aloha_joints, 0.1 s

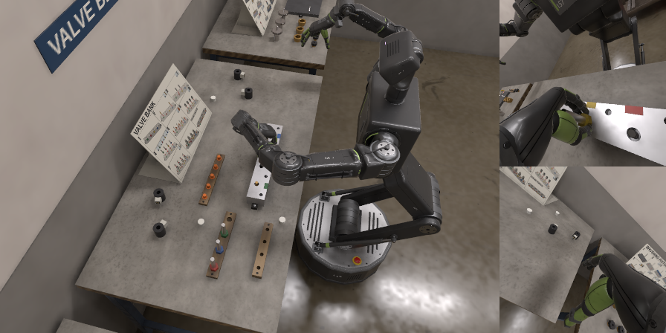R joints 109 105 -78 118 -89 83 -167, 334 -472 218, -1 -1 -100, 100 0 -1, 96, tips 15 -12 123, 23 106 124, 6 106 125, -10 40 66, -21 39 60. L joints 93 26 -100 76 132 -83 -96, 449 74 67, 1 -1 -100, 77 64 1, 19, tips 15 -29 124, 24 -62 124, 5 -64 126, -10 -43 56, -22 -42 51. Torso joints 350. Base. Camera 282 1033 1212, 15 -59 -80, -97 -24 -1
[1.628, 0.454, -1.749, 1.333, 2.303, -1.454, -1.668, 0.20, 0.015, -0.029, 0.124, 0.024, -0.062, 0.124, 0.005, -0.064, 0.126, -0.010, -0.043, 0.056, -0.022, -0.042, 0.051, 1.897, 1.832, -1.364, 2.053, -1.550, 1.452, -2.916, 1.00, 0.015, -0.012, 0.123, 0.023, 0.106, 0.124, 0.006, 0.106, 0.125, -0.010, 0.040, 0.066, -0.021, 0.039, 0.060, 0.350, 0.000, 0.000, 0.000]

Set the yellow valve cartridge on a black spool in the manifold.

[1.620, 0.298, -1.753, 1.162, 2.265, -1.726, -2.038, 0.05, 0.012, -0.051, 0.116, 0.022, -0.054, 0.122, 0.005, -0.050, 0.120, -0.010, -0.043, 0.056, -0.021, -0.041, 0.051, 1.897, 1.831, -1.364, 2.052, -1.550, 1.451, -2.917, 1.00, 0.015, -0.012, 0.123, 0.023, 0.106, 0.124, 0.005, 0.106, 0.125, -0.010, 0.040, 0.066, -0.021, 0.039, 0.060, 0.350, 0.000, 0.000, -0.001]
